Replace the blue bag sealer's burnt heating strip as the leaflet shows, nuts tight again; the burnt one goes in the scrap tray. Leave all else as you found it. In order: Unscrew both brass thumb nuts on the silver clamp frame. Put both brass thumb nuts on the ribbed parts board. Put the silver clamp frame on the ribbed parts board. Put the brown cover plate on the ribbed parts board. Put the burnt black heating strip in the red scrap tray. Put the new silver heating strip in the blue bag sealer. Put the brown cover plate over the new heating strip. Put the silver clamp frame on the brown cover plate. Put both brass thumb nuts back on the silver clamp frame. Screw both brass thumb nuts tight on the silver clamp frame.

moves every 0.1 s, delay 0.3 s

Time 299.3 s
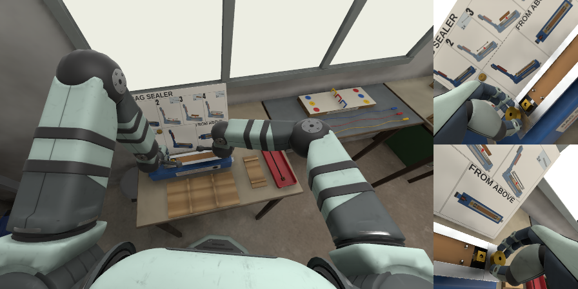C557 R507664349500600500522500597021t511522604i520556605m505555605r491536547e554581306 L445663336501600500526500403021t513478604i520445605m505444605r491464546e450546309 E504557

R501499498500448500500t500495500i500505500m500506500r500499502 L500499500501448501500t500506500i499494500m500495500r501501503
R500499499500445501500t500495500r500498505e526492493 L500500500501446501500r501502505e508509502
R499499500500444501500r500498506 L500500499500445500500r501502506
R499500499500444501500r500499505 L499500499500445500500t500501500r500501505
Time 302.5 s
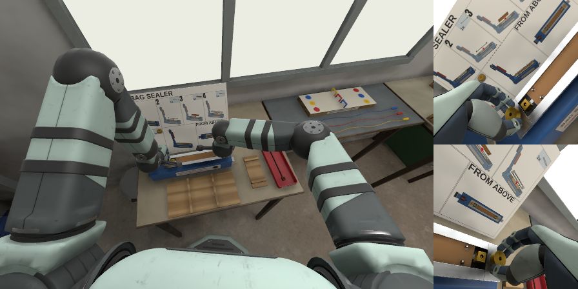C557 R507663349500600500526500596021t511522605i520555605m505555605r491535547e553583305 L445663336500600500521500402020t515477604i520445605m505444606r492465548e448545309 E504557

R501499498500450501500t500495500i500505501m500506500r500500501e542486492 L500499500501449501500t500505500i500494500m500495500r500500501
R500499499500445501500t500494500i500505500m500506500r500499504 L500499500501446501500t499506500r500501504
R500499499500444501500r500499505 L500500500500445500500t499506500r500501505
R499499500501444501500t500498500m500502500r500499505 L499500500500445500500t499503500r500501505
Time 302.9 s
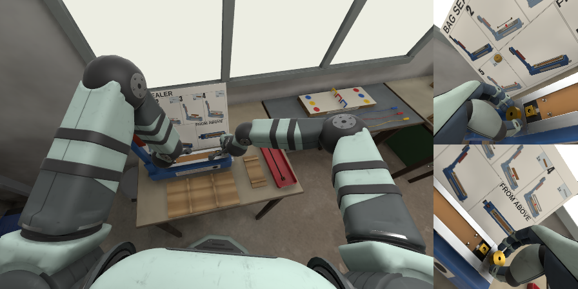C557 R507663349501600499465501594025t512521604i520558605m505558605r491535547e569576304 L444662336500600500576500434025t514479604i520442605m505441605r492465548e457549309 E504557

R499500500501444501500r500500504 L498500499500445500500t499501500m501499500
R499499499500445500500r500500503 L499500498500446500500r500500502
R500499499500445500500t500501500r500500502 L499500498500446500500t500499500i500501500m501501500
R500500499500448501500t500505500i500497500m500497500 L499500498500449500500t500495500i500504500m500505500
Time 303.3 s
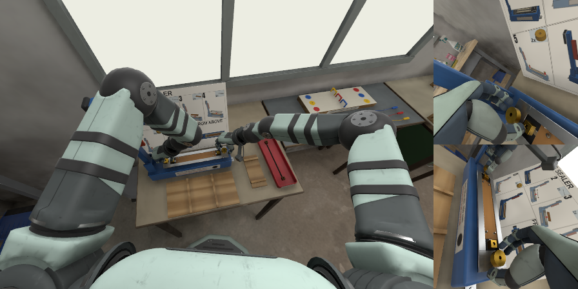C557 R507663349500600500407500536033t512516604i520562605m505562605r491534553e571572303 L444662337500600500599500513033t513484604i520438605m505438605r492467554e457557311 E504557

R500501498500451500500t500508500i500493500m500493500 L499500498500452500500t500492500i500508500m500508500r500500501
R500499497500461500500t500510500i500490500m500490500 L500500498500462500500t500490500i500505500m500505500
R500498497499480500500t500502500i500499500m500499500 L500500498500481500500t500496500i500505500m500501500
R501499497t501506498i499499499m500499499r500500499 L501500498i499500500
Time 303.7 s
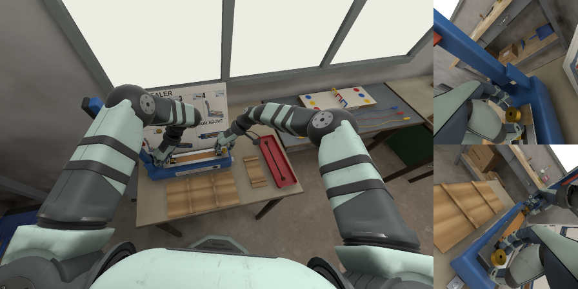C557 R507663349500600501409500458026t512520604i520559605m505559605r491534555e552577306 L444662336500600500560500580026t513480604i520442605m505442606r492467555e453567313 E504557

R502500497500500500500t501512496i499497499m500498498r500500497 L502500497500500500500t501496499i499503499m500505498r500500499
R502500497500511500500t502514496i499495499m500496498 L502500498500510500500t501490497i499505498m500508497r500500498
R500500497500531500500t502514496i499492498m500493498 L500500498500531500500t501489496i499507498r500500497
R500499497500547500500m500493498r500500498e550486498 L501499498500548500500t500487496i499508498m499508497
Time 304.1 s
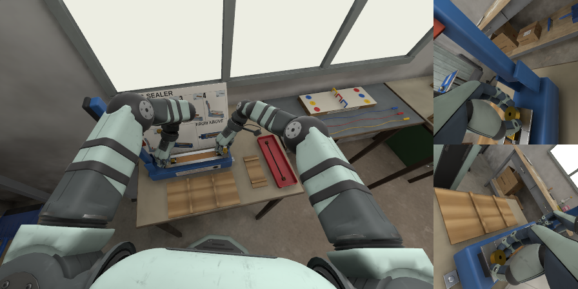C557 R507663349500600500418500443019t512525604i519557605m505556604r491534554e547580306 L445663336500600500545500589021t513476604i520444605m506443606r492467555e451570313 E504557

R500498497500553500500r500500498 L501498498500553500500t500488497i499506499r500500498
R500498498500554500500t503515495r500500498 L500499498500554500500t500491498i499505499m500506499r500500498
R499498498500555500500r500500498e535506490 L499499499500555500500t499490497i499506498m500506498r500500498
R499498498500555500500r500501498 L499499499500554500500t499488496i499507498r500500498
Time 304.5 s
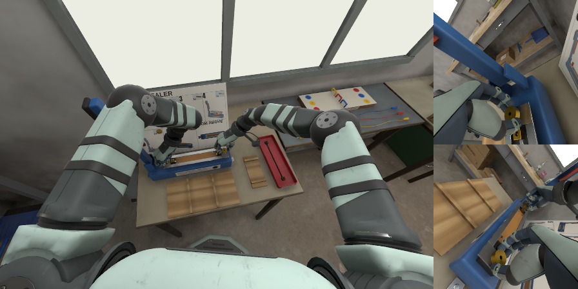C557 R507664349500600500400500501018t511525604i519556605m505555604r491534551e565575304 L444663336500600500589500546018t514475604i520445605m505444605r492467552e455562312 E504557

R499498499500556500500 L499499499500554499500t499486495m500507497r500500498
R499499499500555500500 L499499499500554499500t500485495i499507498r500500498
R498499500500555500500t502513496r500501498e475512507 L499499499500554500500r500499498
R498499500500552500500 L499499499500551500500
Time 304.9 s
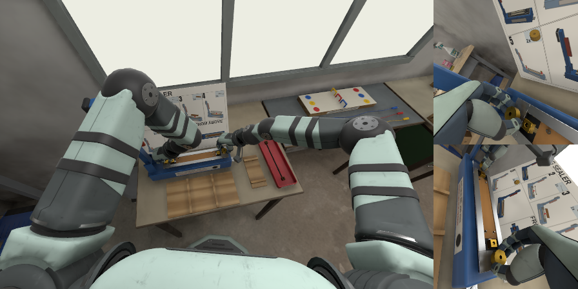C557 R507664349500600499433501575018t512526604i519556605m505555605r491535549e574577302 L444663336500600500594500465017t513475604i520446605m505445605r492467550e458553309 E504557

R499498501501547500500 L499499499500545499500
R499499501501541499500e455518504 L499499499500540499500
R499499501500532499500 L499499500501531500500t499486496r500499499
R500498500500517499500t503516495r500501500 L500499500501515500500
